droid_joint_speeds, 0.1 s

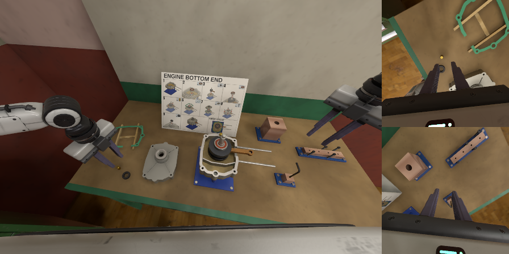R joints 102 83 -97 106 -87 95 -100, 387 -449 189, -1 0 -100, -84 -54 0, 36. L joints 101 66 -116 122 85 -74 -59, 368 290 85, 0 0 -100, 90 -43 0, 34. Torso joints 388. Base. Camera 146 -1 551, 63 -1 -77, -2 -100 0

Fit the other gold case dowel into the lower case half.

[0.00, 0.01, 0.00, 0.02, 0.00, 0.00, 0.01, 0.72, -0.18, 0.14, -0.09, -0.05, -0.20, 0.24, -0.58, 0.73, 0.000, 0.000, 0.000, 0.00]
